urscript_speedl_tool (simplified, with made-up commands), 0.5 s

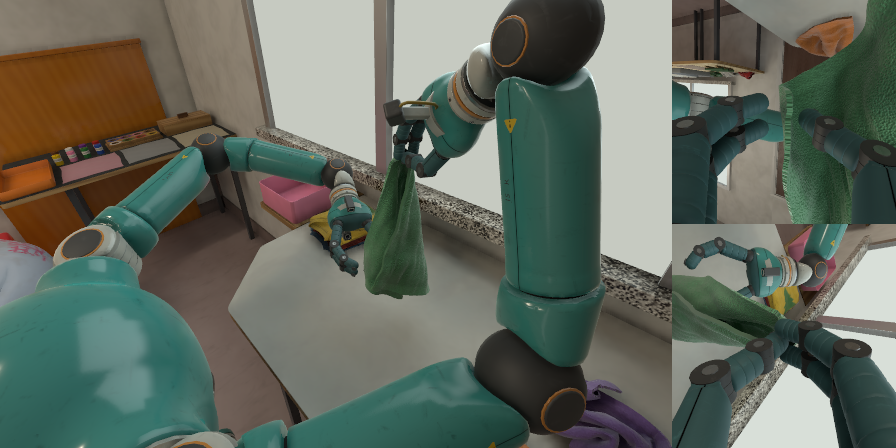R 88 192 452, -28 66 70, -11 -75 66, 0, tips 0 -5 146, 12 1 146, -12 3 146. L 19 412 475, 18 34 -92, 98 1 20, 23, tips 0 20 145, 12 -20 147, -12 -20 146. Base. Camera 598, -4 56 83, 100 8 0

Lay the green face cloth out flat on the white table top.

right: speedl(in_tool([0.000, 0.000, 0.000, 0.00, 0.00, 0.00]), a=5)
right: rq_move(255)
right: set_thumb([0.000, 0.000, 0.000])
right: set_index([0.000, 0.000, 0.000])
right: set_middle([0.000, 0.000, 0.000])
left: speedl(in_tool([0.000, 0.002, 0.040, 0.00, 0.00, 0.00]), a=5)
left: rq_move(220)
left: set_thumb([0.000, -0.002, -0.001])
left: set_index([0.000, 0.004, 0.000])
left: set_middle([0.000, 0.003, 0.000])
set_base([0.000, 0.000, 0.000])
